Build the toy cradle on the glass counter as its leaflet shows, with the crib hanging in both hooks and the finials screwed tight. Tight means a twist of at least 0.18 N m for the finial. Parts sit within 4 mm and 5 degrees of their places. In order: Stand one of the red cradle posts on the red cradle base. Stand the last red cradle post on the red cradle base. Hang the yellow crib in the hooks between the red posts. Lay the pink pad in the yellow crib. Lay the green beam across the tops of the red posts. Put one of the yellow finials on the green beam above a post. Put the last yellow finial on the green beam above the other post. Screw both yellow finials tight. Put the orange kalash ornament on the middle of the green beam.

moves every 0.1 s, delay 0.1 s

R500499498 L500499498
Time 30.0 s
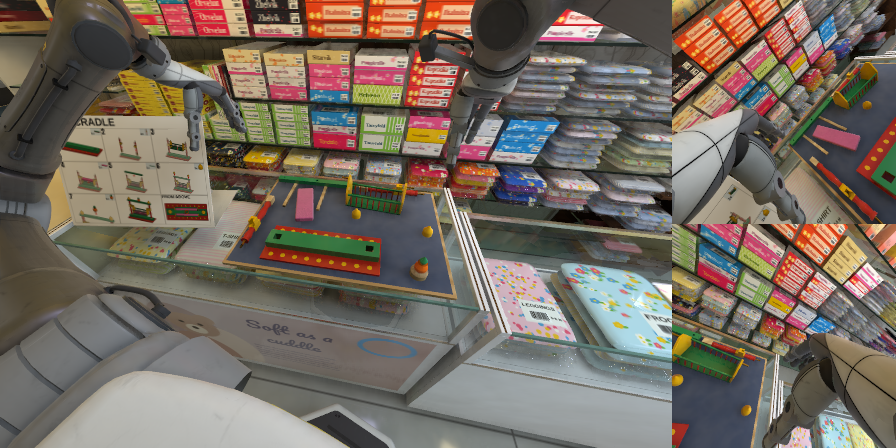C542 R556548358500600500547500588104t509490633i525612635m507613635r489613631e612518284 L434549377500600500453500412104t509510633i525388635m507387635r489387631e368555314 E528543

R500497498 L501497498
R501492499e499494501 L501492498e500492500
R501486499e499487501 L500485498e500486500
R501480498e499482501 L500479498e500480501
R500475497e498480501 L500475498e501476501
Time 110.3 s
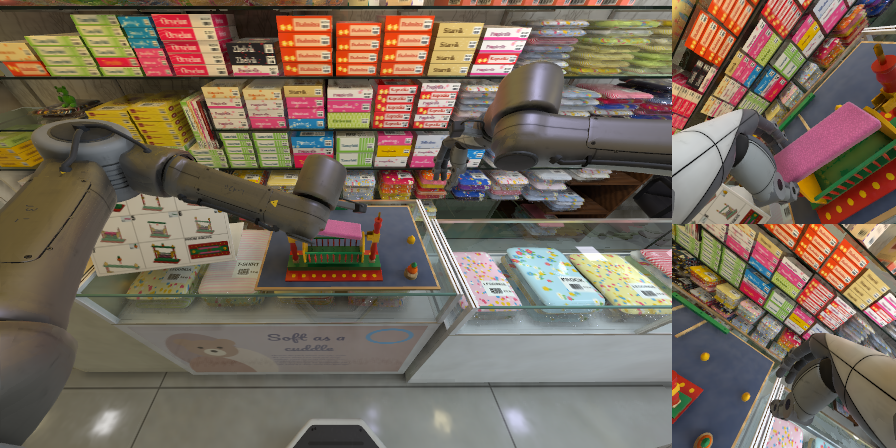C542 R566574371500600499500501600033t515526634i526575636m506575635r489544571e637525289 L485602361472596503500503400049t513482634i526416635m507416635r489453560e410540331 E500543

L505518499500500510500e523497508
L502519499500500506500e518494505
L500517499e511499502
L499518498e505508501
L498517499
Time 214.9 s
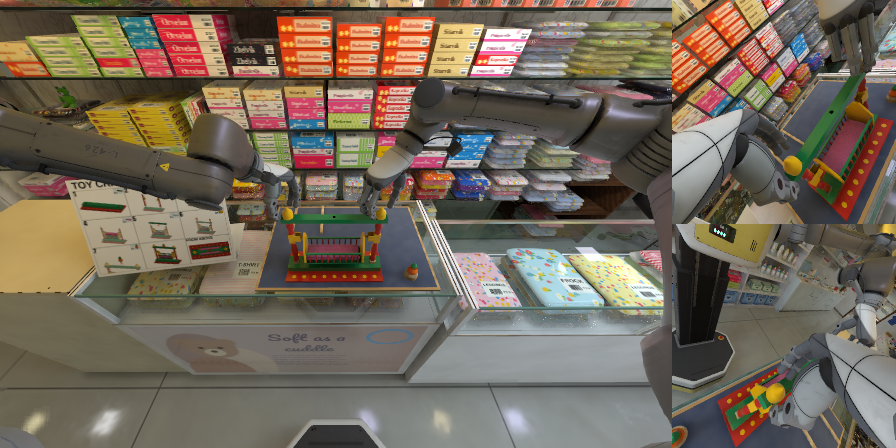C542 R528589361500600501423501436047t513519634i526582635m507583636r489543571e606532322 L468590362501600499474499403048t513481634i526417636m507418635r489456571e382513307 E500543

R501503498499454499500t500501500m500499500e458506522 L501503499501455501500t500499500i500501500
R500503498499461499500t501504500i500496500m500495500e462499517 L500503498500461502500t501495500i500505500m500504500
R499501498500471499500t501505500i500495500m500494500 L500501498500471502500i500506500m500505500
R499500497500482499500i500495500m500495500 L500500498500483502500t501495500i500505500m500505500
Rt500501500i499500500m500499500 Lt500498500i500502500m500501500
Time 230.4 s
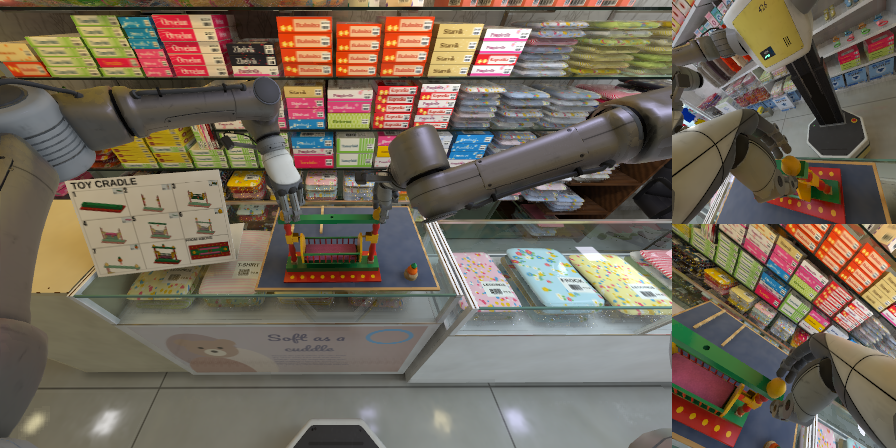C542 R528591361500600500503500600034t514525634i525575635m507576635r489544571e611515313 L468591361500600500445500584034t514474634i525425635m507424635r489457571e397528323 E500543

hold
hold
hold
hold
hold
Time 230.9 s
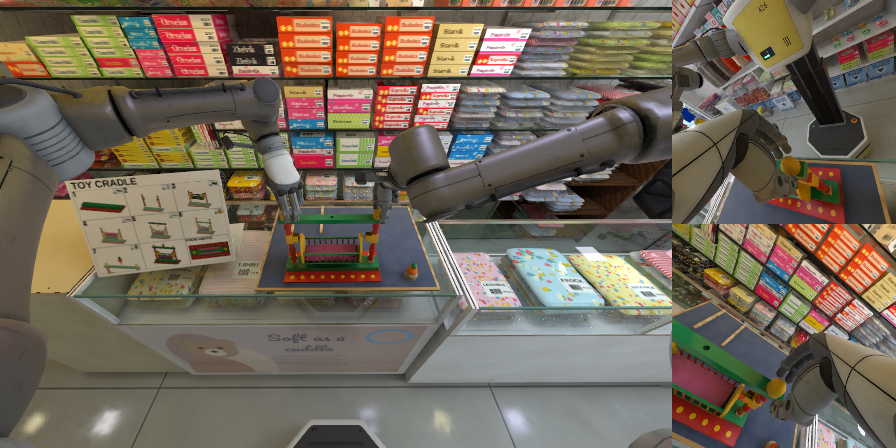C542 R528591361500600500503500600034t514525634i525575635m507576635r489544571e611515313 L468591361500600500445500583034t514474634i525425635m507424635r489457571e397528323 E500543

hold
hold
hold
R497500499501499500500 L499500499500499500500
R495500499501498500500t500502500i500499500m500499500 L498501499500498500500t500499500m500501500
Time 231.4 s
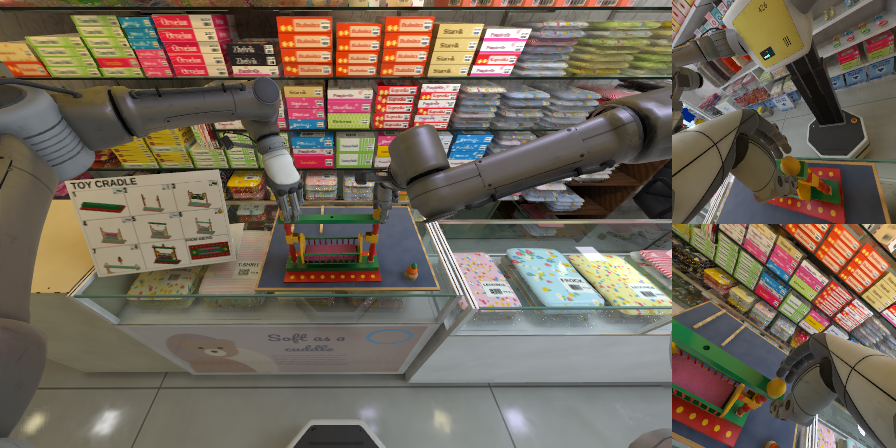C542 R528591362500600500503500600034t514525634i525575635m507576635r489544571e611516313 L468591361500600500445500583034t514474634i525425635m507424635r489457571e397528323 E500543

R496500499t501505500i500496500m500496500 L498501499t501496500i500503500m500504500
Ri500496500
Rt501504500i500496500m500496500 Lt501496500i500503500m500504500
Rt501504500i500496500m500496500 Lt500497500i500503500m500504500
Ri500496500m500496500 Lt500497500i500503500m500504500
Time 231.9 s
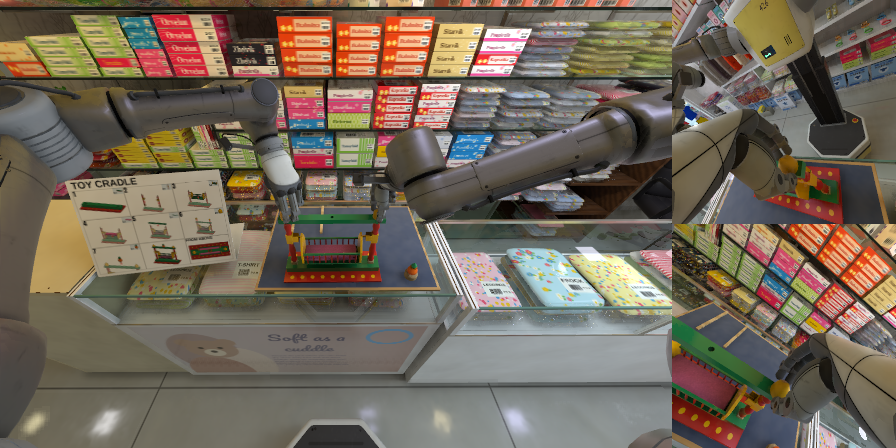C542 R526592362500600501501499600024t515530634i525571635m507571635r489544571e610516314 L467592361500600500444500583025t515470634i525428635m507429635r489457571e397528323 E500543

Rt500499500i500496500m500496500 Lt500502500i500503500m500504500
Rt500501500i500499500m500501500 Li500503500m500504500
Rt501512497i499496499m500497499r500500499 Li500504500m500499500
Rt502523493i499491497m500492496r500500497 Li500504500
Rt502524492i498489496m500489495 Lt500495499i500501499m500503499
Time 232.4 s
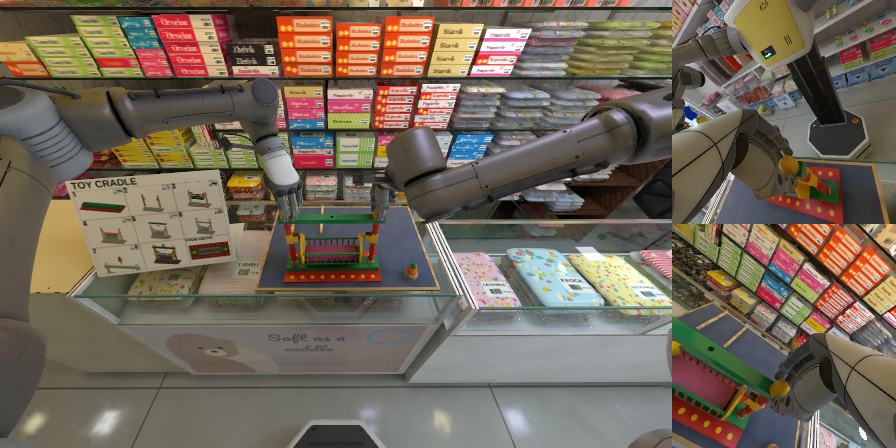C542 R526592362500600501501499600020t516533634i525568636m507569635r489544570e610516314 L467592361500600500444500583024t515472634i525433635m507432635r489457571e397528323 E500543

Rt502522493i498488496r500500497 Lt501485496i499505498m499508497r500500498
R500499499t502523492i498487496m499488496r500500497 Lt501484496i499506498m499508497r500500497
Rt502524492r500500497 Lt501484496i499507498m500508497r500500497
Rt502525491r500501497 Lt501483495i499509497m500508497r500500497
R500499499500503500500t502525491m500489495r500501497 Lt501483495r500500497
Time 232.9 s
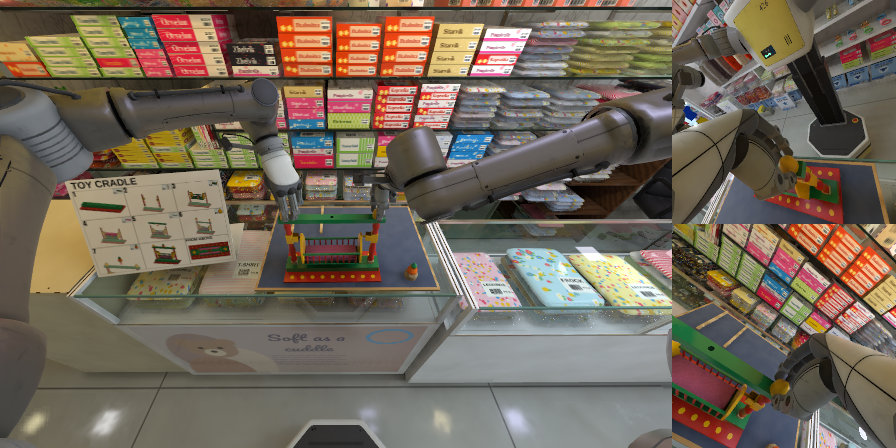C542 R526592362500600500501500600018t516533634i526567635m506567635r489544565e610516314 L467592361500600500444500583019t515469633i526433635m507434634r489457568e397528323 E500543

R500499499500508500500t502526491r500501497 Lt501482495i498510497m499509497r500500497
R500499499500513500500t503527490m499488495r500501497e487496507 Lt501482495r500499497
R500499499500516500500t503528489i497487495 Lt501482495m500508497r500499497
R500499499500518500500t503528489r500501499 Lt501482495r500499497
R500499499500519500500t503527489 Lt501482495r500499498
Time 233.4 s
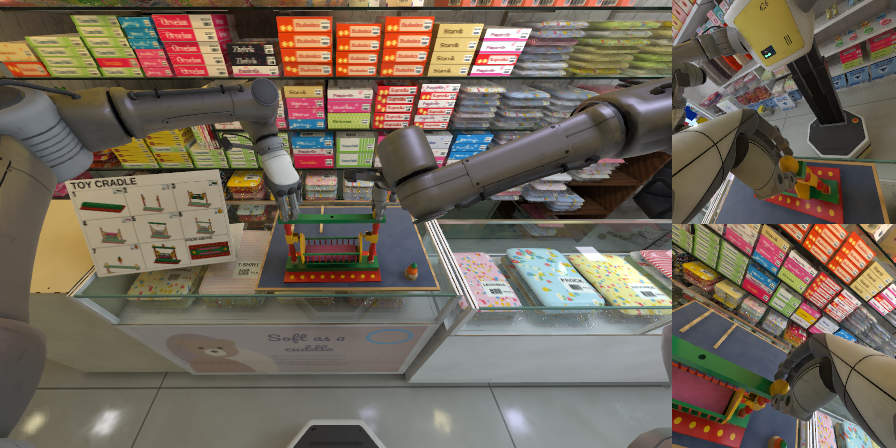C542 R527592362500600500521500598018t516533634i526567635m506567635r489546561e604514317 L467592361500600500444500583019t515469634i525433635m506435635r489456563e397528323 E500543

R501499499500519500500t503527490 Lt501479494i499511497m500509496r500499498
R501499498500518499500t503527490 Lt501476492i498512496m500510495r500498499
R501499499500514499500t502527490e483496507 Lt501474491i498514495m499512495
R500499499500510499500t502527489 Lt501474491
R501499498500506499500t502527489i497486495 L500499498500504500500t501474491
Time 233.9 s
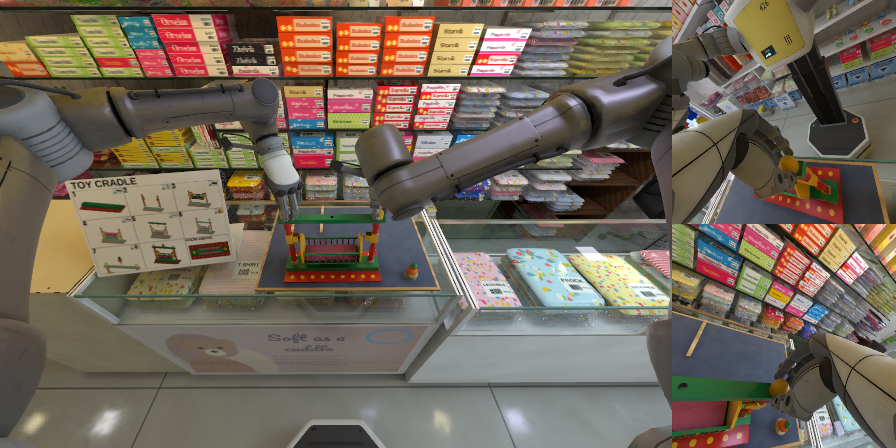C542 R527592362500600500550500587017t516533634i526567635m506566635r489546560e597512320 L468592361500600500444500583018t515468634i526433635m506435635r489453560e397528323 E500543

R501499499t502527490 L500499498500508500500t501474491e510499505
Rt502527490 L500499499500513500500t500478492i498512496m501510495
Rt502527490 L500499499501516500500t500477492
Rt502527490 L499499498501518500500t501475491i497514495m500511495
Rt502527490 L499499498500518501500t501475491
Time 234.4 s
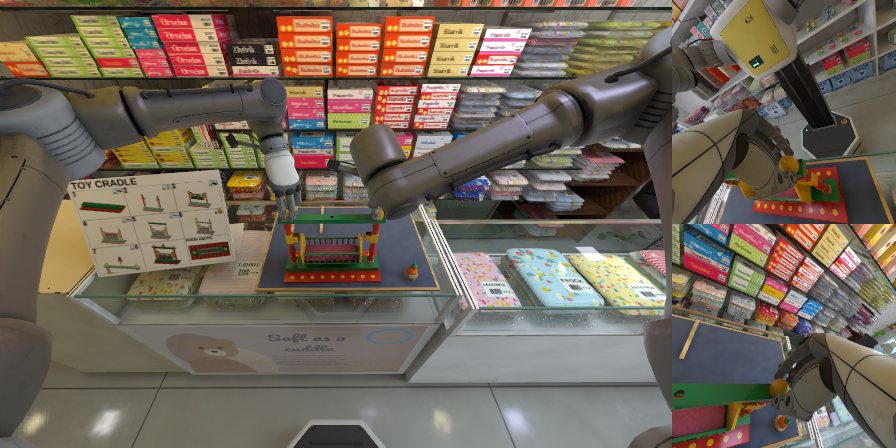C542 R527592361500600500552500585017t516533634i526567635m506566635r489546560e596512320 L467592361501600500462500593018t516468634i526433635m507435635r489453560e402529325 E500543

Rt502527490 L499499498500518501500t501475491
Rt502527490 L500499498500518501500t500475491
Rt502527490m501490495 L500499498500515501500t500475491m501512494e515500506
Rt502527490 L499499499500510500500t500475491
Rt502527490 L499499498500505500500t500475491
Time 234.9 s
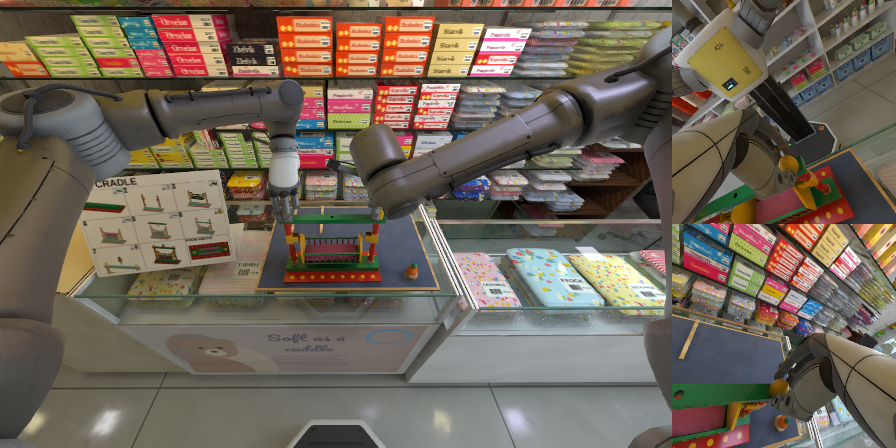C542 R527592361500600500552500585017t516533634i527567635m506566635r489546560e596512320 L467592361500600500492500600018t516468634i525433635m506436635r489453560e408529328 E500543

Rt502527490 L499499498t500474491m500511495
Rt502528490 Lt500474491
Rt502528490 Lt500474491
Rt501521493i497489497m500492497 Lt500480494i499510497m499508496
Rt500507498i499496499m500497499 Lt500493498i499504499m500503499
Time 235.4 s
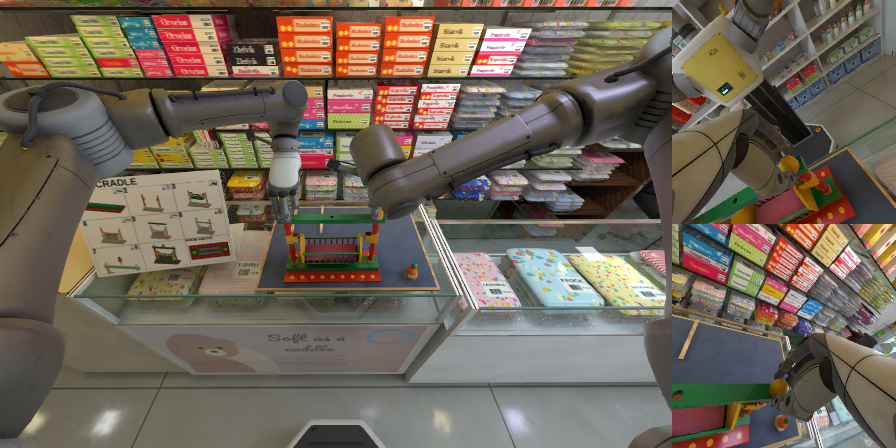C542 R527592361500600500552500585018t516533634i526568635m507566634r489546560e596512321 L467592361500600500495500600018t515468634i525433635m507436635r489453560e408529328 E500543

Rt500500499i501500500m500501500 Lt500501500i499500500m501500500
Rt500499500i500500499 Li500499500m501499500
Ri500501500m500501500
Rm500501500 Lt500500499i500499500m500499500
Rt500498500i500503500m500503500 Lt500502500i500497500m500497500
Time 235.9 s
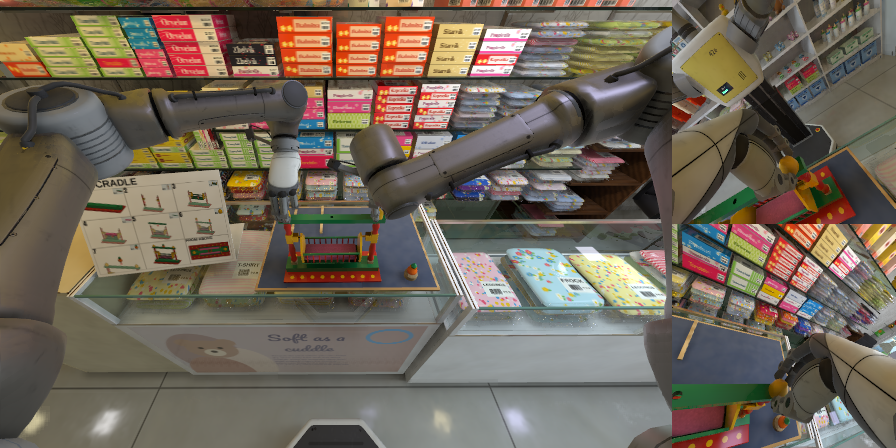C542 R527592362501600500553500585022t515530634i527570635m507568635r489546560e596512321 L467592361500600500495500600022t515471634i526432635m507433635r489453560e408529328 E500543

Rt499494500i499506500m500508500r500499503 Lt499506500i500493500m499491500r500501503
Rt499491500i499508500m500509500r500498506 Lt499507500i500492500m499488499r500501506
Rt499495500r500497507 Lt499504500i500494500m500492500r500501506
Rr500499506 Lt500501500r500501505
Rr500500504 Lr500502504
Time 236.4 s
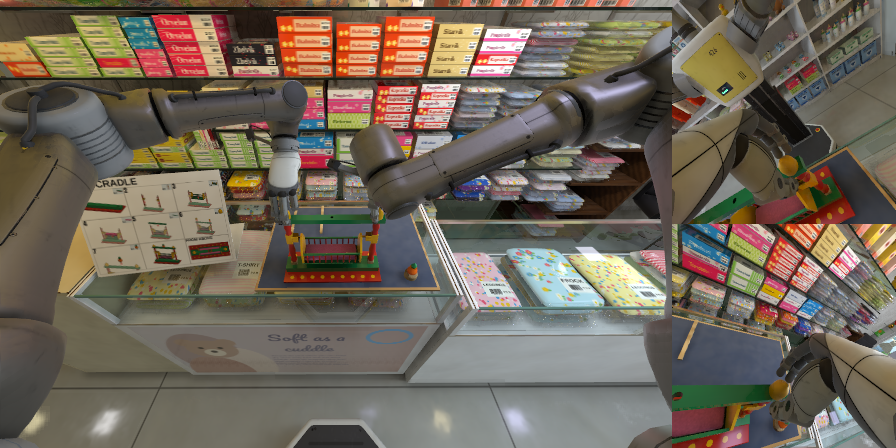C542 R527592362501600500553500585039t514523634i526578636m507578635r489543567e596512321 L467592361500600500495500600039t514477634i525423635m507422635r489455567e408529328 E500543

R500499498500499501500r500500503 Lr500502504
R500498499500494501500 L500498499500494500500
R500498499500488500500 L500497499501487501500
R500498498500479500500 L500497498501479500500
R500498498500473500500 L500498498500473500500e484497492
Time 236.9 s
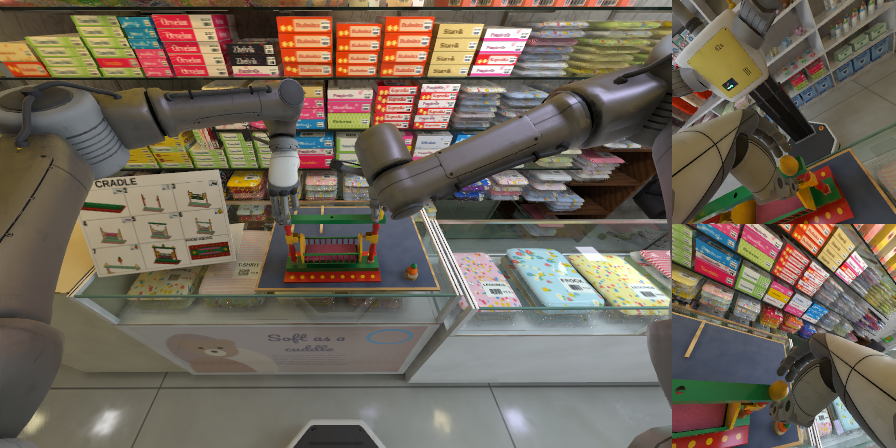C542 R527591362500600500541500591039t514523634i526578636m507578635r489543571e601513318 L467592361499600500481499598039t514477634i525422635m507421635r489457571e404529326 E500543

R500499499500470501500 L500499499500470500500
R500500499500470501500e526507486 L500499499501470499500
R500501499501476501500 L500500499500476499500
R500501499501483501500t500502500i500498500m500499501 L499501499500483499500t500499500i500501500m500502500
R500501499500490501500t501505500i500495500m500496500 L500501499500490499500t501496500i500505500m500505500
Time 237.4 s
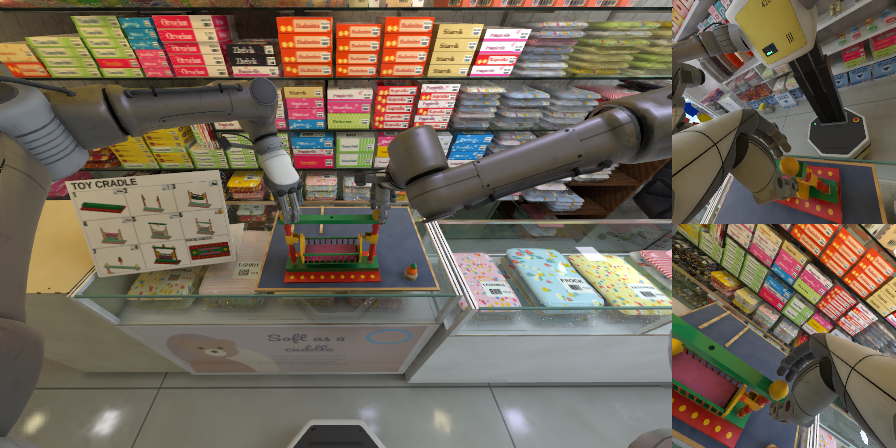C542 R527592362500600500492500600039t514523634i526578636m507578635r489543571e613517312 L467592361499600500436499577039t514477634i525422635m507421635r489457571e394527321 E500543

Rt501505500i500495500m500495500 L500500499
Rt501505500i500495500m500495500 Lt501496500i500505500m500505500
Rt501504500i500495500m500495500 Li500505500m500505500
Rt501504500i500494500m500495500 Lt500497500i500505500m500505500
Rt501504500i500494500m500495500 Lt500497500i500505500m500505500
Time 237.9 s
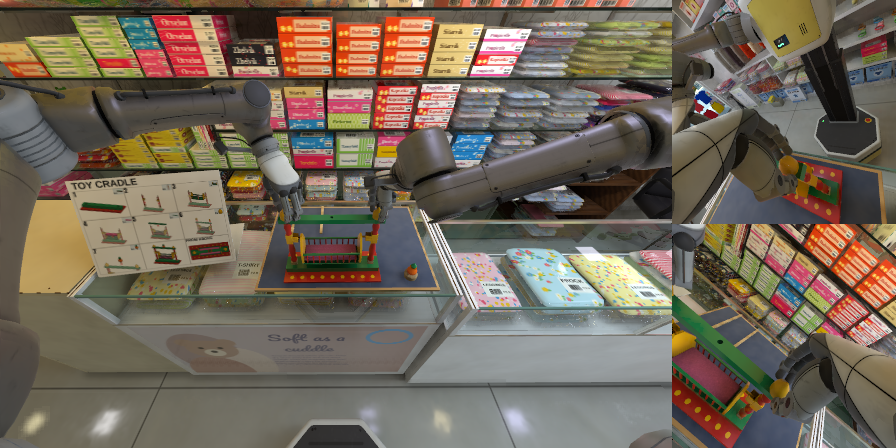C542 R527592362499600500486500599024t515530634i526570636m507571635r489543571e614517311 L467592361500600500432500573026t515472634i525430635m507429635r489457571e394527321 E500543

Rt500499500i500497500m500495500 Lt500497500i500505500m500505500
Rt500501500m500499500 Lt500501500i500501500m500505500
Rt501512497i499494498m500496498r500500499 Lt500496499i499503499m499502499
Rt502523493i498489496m499491496r500500497 Lt501484496i499508497m499506497r500499498
Rt503529489i497485494m499487494 Lt503474492i498513496m499510495r500500497
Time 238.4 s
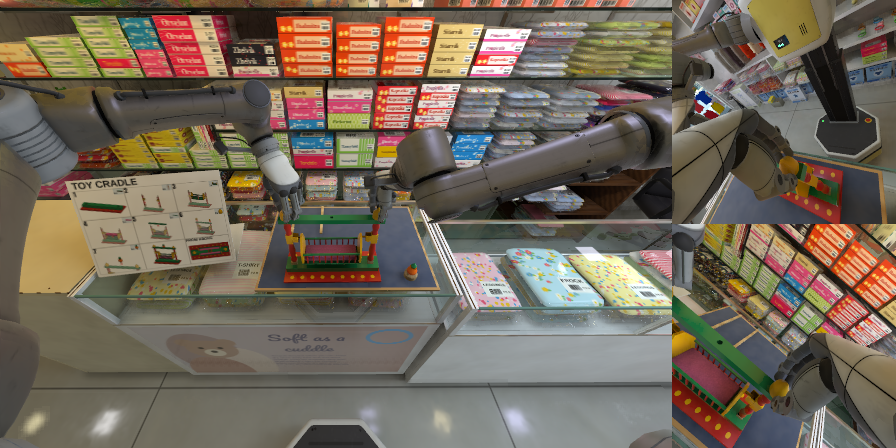C542 R527592362499600500486500599019t515532634i526567636m507568635r489543570e614517311 L467592361500600500432500573021t515471634i525433636m507434635r489457571e393527321 E500543

R500499499500501500500t503527490r500500497 Lt503473491i498514495m500512495r500500497
R500499499500504500500t503528490i497485495m500487494r500500497 Lt502473491i497515495m500513495r500500497
R500498499500508500500t503528490r500500497 Lt502473491i497516495r500500497
R500499499500513499500t503528489r500500497 Lt502473490r500500497
R500499499500517499500t503528489r500501497 Lt501480494i498512496m499509496r500499497
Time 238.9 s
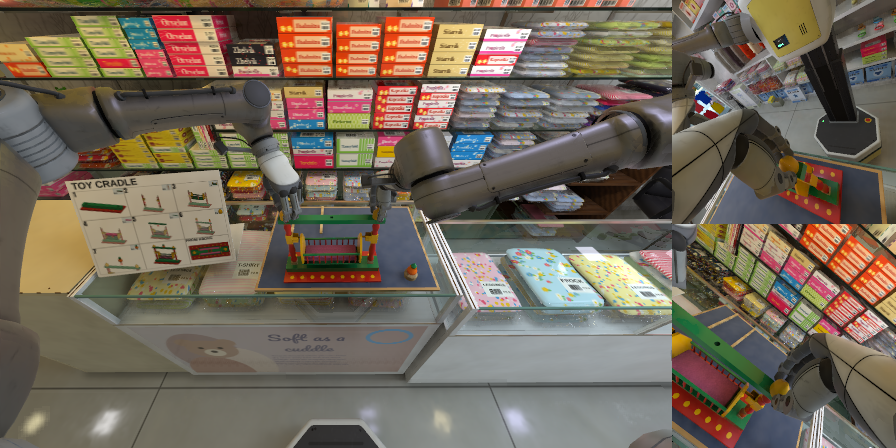C542 R527592362499600500495500600018t516533634i526567635m508567635r489543565e611517313 L467592361500600500432500573018t515469634i526434636m507435635r489456566e393527321 E500543

R500499499500518500500t503528489r500501497e483496510 Lt501481494i498511496m499508496r500499497
R500499499500519500500t503528489 Lt501481494r500499497
R501499498500519499500t503528489i497486495r500501498 Lt501479493i498512496m500509496r500499497
R501499499500519499500t503529489 Lt501479493
R500499499500519500500t503529490r500501499 Lt501480494r500499499
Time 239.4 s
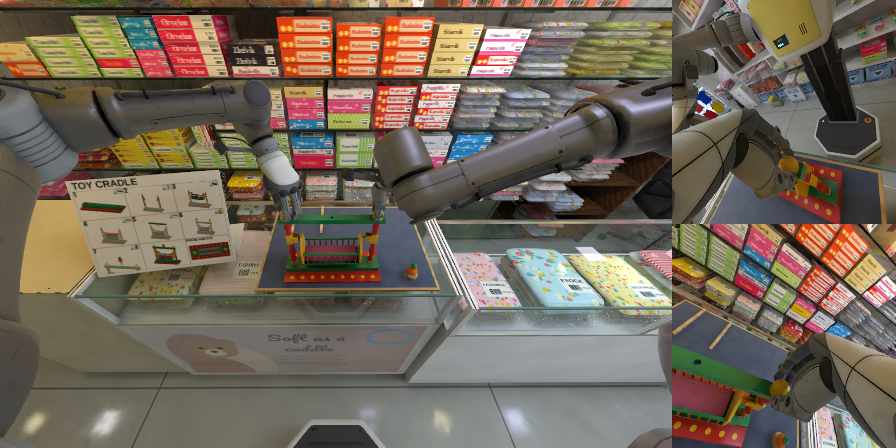C542 R527592362500600500528500596018t516533634i526567636m508566634r489545561e603515318 L467592361500600500432500573019t515469634i526434636m507435635r489455561e394527321 E500543

R499499499500518500500t503528490m499490496r500502499 Lt501479493r500499499
R499499499500515499500t503528490e483495507 Lt501479493
R499499499500511499500t503529489 L500499498500501500500t501479493
R499499498500506499500t503529489 L500499498500504500500t501479493
Rt503529489 L500499499501508500500t501478493
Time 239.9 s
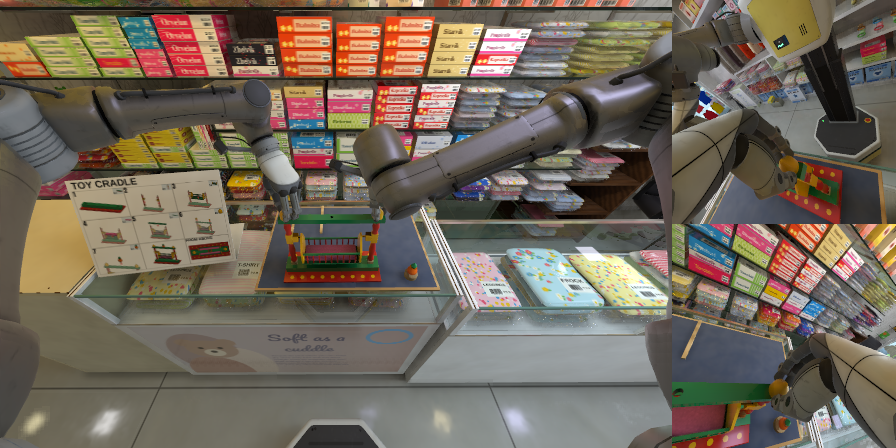C542 R527592362500600500552500585018t516532634i526566636m507566635r489547560e596513320 L467592361500600500433500574019t515469634i526434636m507435635r489454560e394527321 E500543

R501499499500501500500t503529489 L500499499501513500500t501477492i498513495m499510495e513502508
Rt503528489m499489495 L500499498500516500500t501476492
Rt503529489 L500499498500518501500t502474491i497515495m499512495
Rt503529489 L500499499500519501500t502473490
Rt503529489 L500499498500519500500t502473491
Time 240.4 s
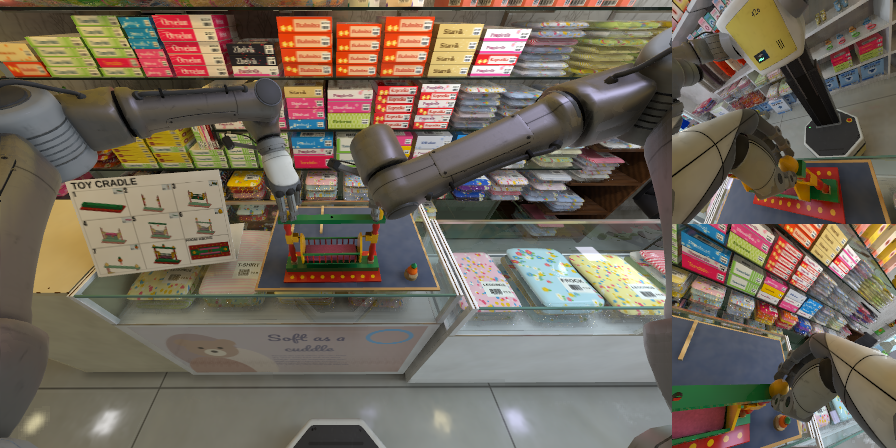C542 R527592361500600500553500585017t516532634i526566636m507566635r489547560e596513321 L467592361500600500456499590017t516468634i526434636m506435635r489454560e401529325 E500543

Rt503529489 L500499498500518500500t502473490i497515494e517501508
Rt503529489 L500499498500518501500t502474491i497516494
Rt503529489 L500499499500518501500t501474490
Rt503529489 L500499498500515501500t501473490
R500499499t503529489 L499499498500511501500t501473490
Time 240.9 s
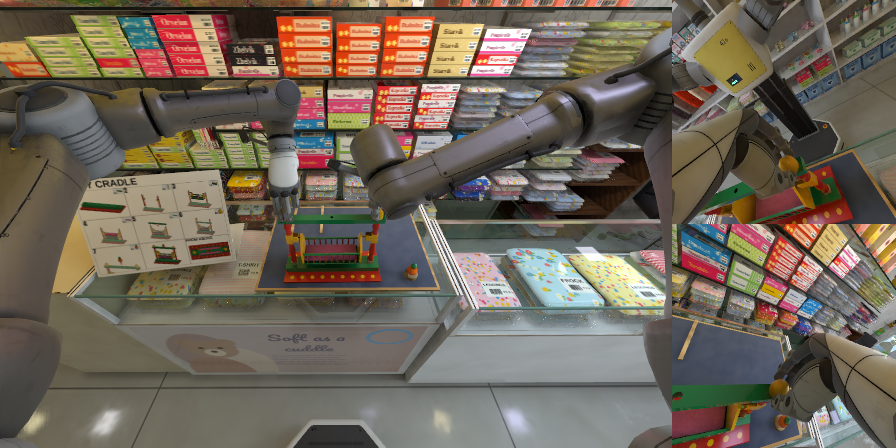C542 R527592361500600500553500585017t516532634i526566636m507566635r489547560e596513321 L467592361500600500488500599017t516468634i525434636m506436635r489454560e407529328 E500543

Rt503529489 L499499498500506500500t501474490
Rt503529489 Lt501473490
Rt503529489 Lt501473490
Rt503529489 Lt501473490
Rt503529489 Lt500473490
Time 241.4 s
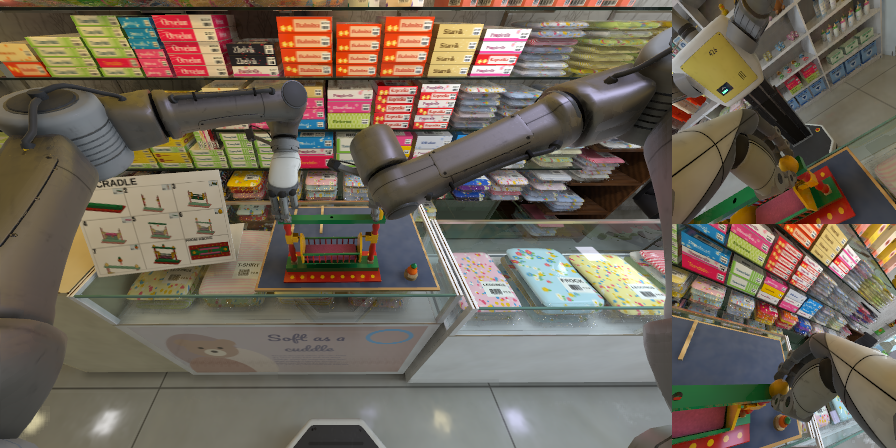C542 R527592361500600500553500585017t516532634i526566636m507566635r489547560e596513321 L467592361500600500495500600018t516468634i525433636m506436635r489454560e408530328 E500543

Rt503529489 Lt500473490
Rt503529489 Lt500473490
Rt503529489 Lt500473490
Rt503529489 Lt500473490
Rt503529489 Lt500473490
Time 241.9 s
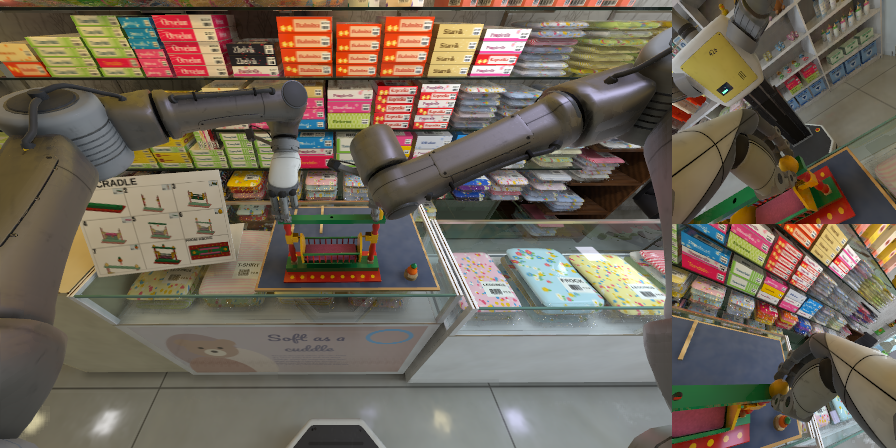C542 R527592361500600500553500585017t516532634i526566636m507566635r489547560e596513321 L467592361500600500495500600018t516468634i525434636m506436635r489454560e408530328 E500543

Rt503529489 Lt500473490m501510495
Rt503529489 Lt499473490
Rt503529489 Lt499473490
Rt503529489 Lt499473490
Rt503529489 Lt499473490
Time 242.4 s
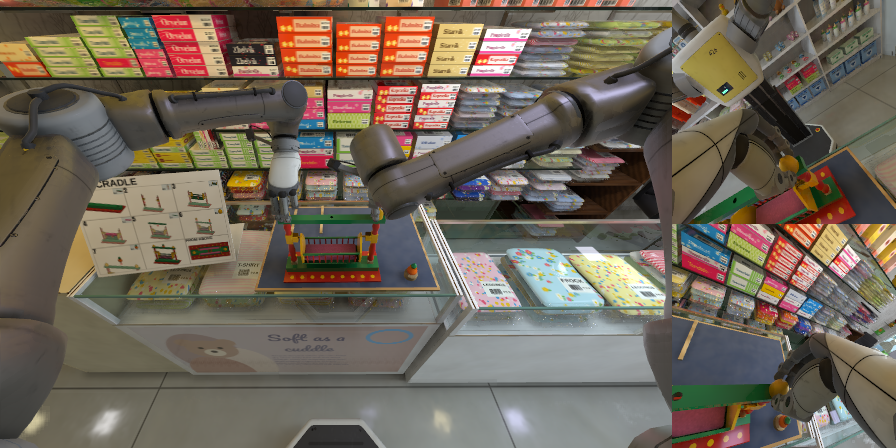C542 R527592361500600500553500585017t516532634i526566636m507566635r489547560e596513321 L467592361500600500495500600018t515468634i525433636m506436635r489454560e408530328 E500543

Rt503529489 Lt499473490
Rt503529489 Lt499473490
Rt503529489 Lt499473490
Rt503529489 Lt499473490
Rt503529489 Lt499473490
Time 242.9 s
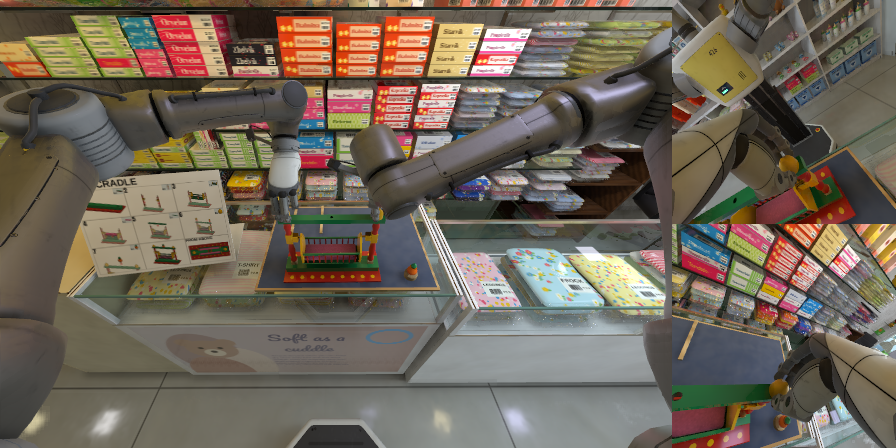C542 R527592361500600500553500585017t516532634i526566636m507566635r489547560e596513321 L467592361500600500495500600018t515468634i525433636m507436635r489454560e408530328 E500543

Rt503529489 Lt499473490
Rt503529489m499490496 Lt499473490
Rt503529489i497485495 Lt499480494i498512496m500508497
Rt503529489 Lt499493498i499504499m500503499
Rt503529489 Lt500501500i500499500m500499500
